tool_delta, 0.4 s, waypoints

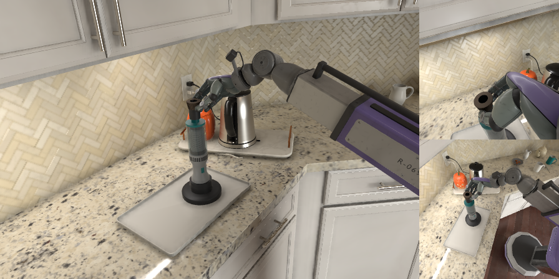R -58 312 853, -73 62 -28, -36 0 93, 28, tips 16 24 122, 21 69 123, 4 66 123, -12 61 120, -27 62 108. Camera 1535, -3 45 89, 100 6 0

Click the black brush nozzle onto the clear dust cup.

R494500506500500500484t504539482i499475493m500488496
